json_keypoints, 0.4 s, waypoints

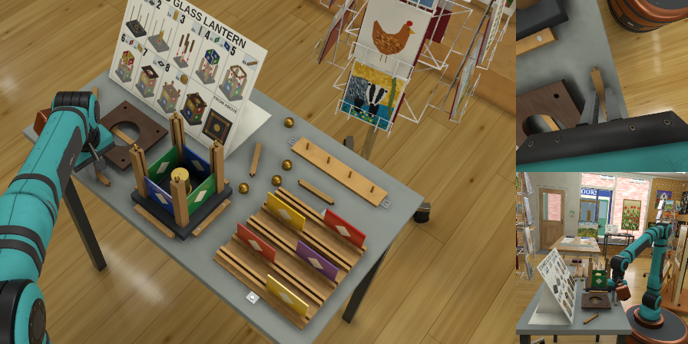R 475 358 5, 0 0 -100, -99 11 0, 13. Camera 78 -397 1172, 46 32 -83, 62 -78 4
{"arm": {"points": [475.3, 358.1, 125.1, 491.6, 355.9, 5.1, 458.8, 359.7, 5.1]}}

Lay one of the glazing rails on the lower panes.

{"arm": {"points": [475.5, 358.2, 146.6, 485.4, 356.7, 26.6, 465.4, 359.0, 26.6]}}
